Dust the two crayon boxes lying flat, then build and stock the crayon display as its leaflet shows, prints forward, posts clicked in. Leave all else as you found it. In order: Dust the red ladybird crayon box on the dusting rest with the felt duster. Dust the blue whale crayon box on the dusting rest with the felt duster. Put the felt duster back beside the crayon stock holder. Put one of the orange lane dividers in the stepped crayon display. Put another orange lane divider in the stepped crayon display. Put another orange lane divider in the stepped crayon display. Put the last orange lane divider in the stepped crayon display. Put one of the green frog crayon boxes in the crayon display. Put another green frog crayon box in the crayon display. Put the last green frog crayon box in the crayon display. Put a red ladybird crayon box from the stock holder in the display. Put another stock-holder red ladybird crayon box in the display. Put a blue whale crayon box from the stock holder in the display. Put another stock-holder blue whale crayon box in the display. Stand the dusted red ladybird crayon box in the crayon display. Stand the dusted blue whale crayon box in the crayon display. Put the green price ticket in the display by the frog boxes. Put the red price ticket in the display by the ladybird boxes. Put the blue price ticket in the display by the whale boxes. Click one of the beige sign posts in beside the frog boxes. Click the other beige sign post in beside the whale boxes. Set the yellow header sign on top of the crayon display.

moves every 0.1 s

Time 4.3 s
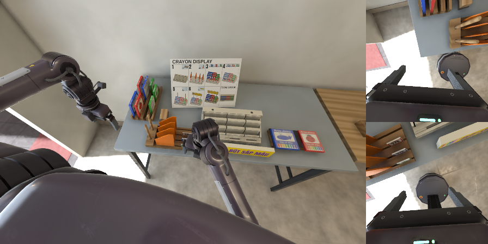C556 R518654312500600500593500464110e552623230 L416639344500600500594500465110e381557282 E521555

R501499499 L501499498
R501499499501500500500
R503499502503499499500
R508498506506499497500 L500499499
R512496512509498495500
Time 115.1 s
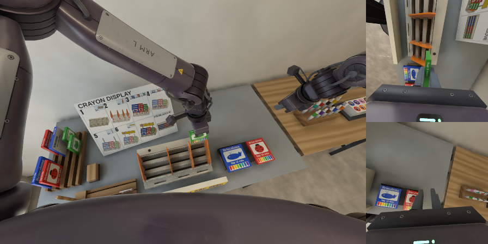C558 R601622348500592539583478552018e630547254 L517633323513599503475500597012e453513302 E500557

hold
hold
hold
L498503498
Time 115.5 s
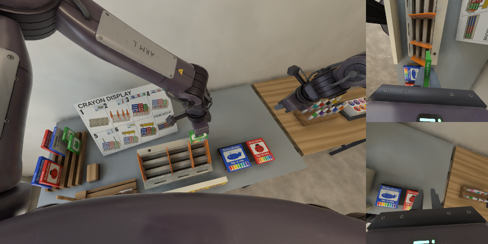C558 R601622348500592539582478552018e630547254 L517633323513599503475500597012e453513303 E500557

L496506498
L495507497
L496507498500500501500e500510506
L500510499500500505500e508518508
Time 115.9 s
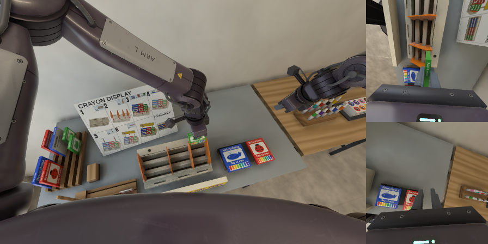C558 R601622348500592539583478552018e630547254 L516637323512599503475500597012e453515304 E500557

L505513500499500508500e519523507
L505517500498500508500e522525506
L504518500498500507500e519526506
L502522499e511529507
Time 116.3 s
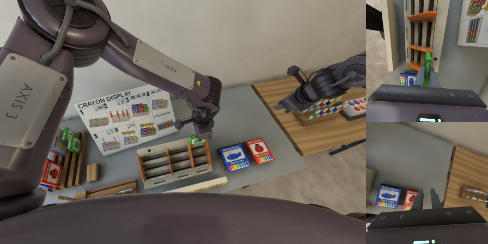C558 R600622348500592539583478552018e629547254 L519645323500600500475500597012e460526307 E500557

L500525499500500501500e504529507
L498523499e502528506
L499520499e501527505
L500516499e499523504
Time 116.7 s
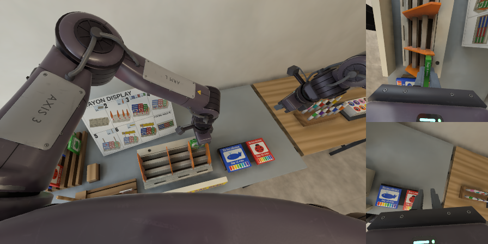C558 R600622348500592539582478552018e630547254 L519655323500600500475500597012e461538310 E500557

L499511499e500516502
L499505499
L499501499
hold
hold
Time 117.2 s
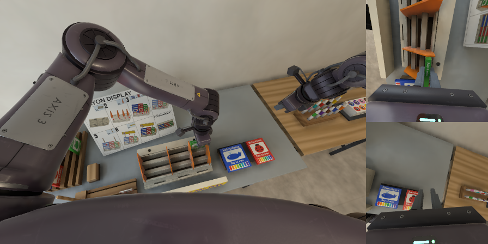C558 R601622348500592539582478552018e630547254 L519658323500600500475500597012e461541310 E500557

L499500499500500500510
hold
hold
hold
hold
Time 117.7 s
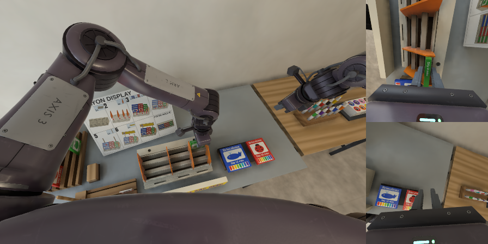C558 R600622348500592539582478552018e630547254 L519658323500600500475500597022e461542310 E500557

hold
L499485499
L496472499500499500500
L484472499500496500500
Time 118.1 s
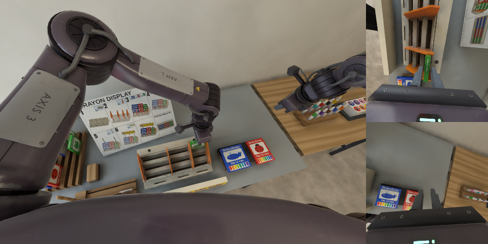C558 R600622348500592539583478552018e630547254 L517650323500600500474500597022e458538310 E500557

L469480499500492500500
L451489501500486500500
L437497502500482500500
L432500502500481500500
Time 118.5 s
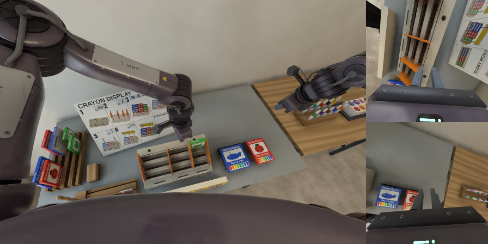C558 R600622348500592539582478552018e630547254 L495646324500600500453500588022e439533310 E500557

L432499501500481500500
L433499500500481500500
L434499500500481500500e441508479
L433500501500481500500e440516473
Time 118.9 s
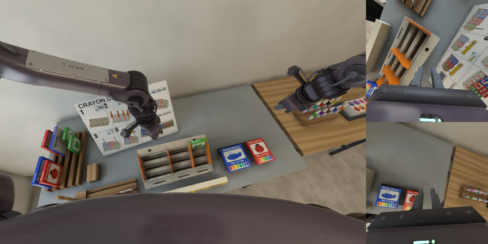C558 R601622348500592539583478552018e630547254 L466646325500600501429500570022e412533303 E500557

L433500501499481500500e442520467
L433500501499481500500e447524462
L432500501500481501500e454519459
L431500502500481501500e464510460
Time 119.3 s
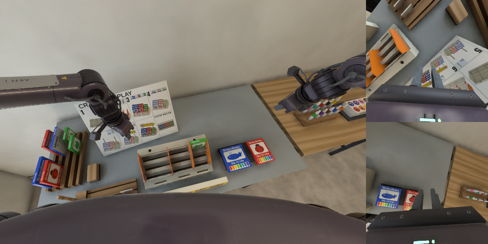C558 R601622348500592539582478552018e631547254 L436647326500600500412500547022e388542286 E500557

L433500502500481500500
L434500501500481500500e477510464
L434499502500481501500
L433499502500481501500
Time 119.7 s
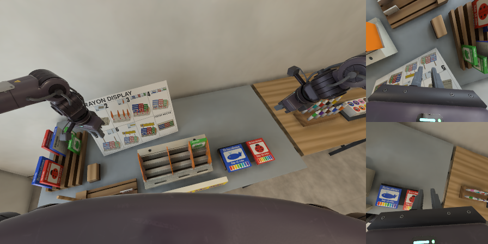C558 R601622348500592539582478552018e631547254 L406646328500600500402500519022e377546269 E500557

L433499502501481500500
L433500501500481500500
L435500501500482501500
L443503501500484501500
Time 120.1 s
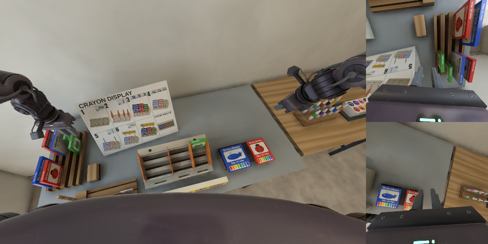C558 R601622348500592539582478552018e631547254 L377647329500600500400500490022e374548261 E500557

L452507501500486500500
L468514501500490501500
L483519500501495501500
L493521500501498501500e504502512
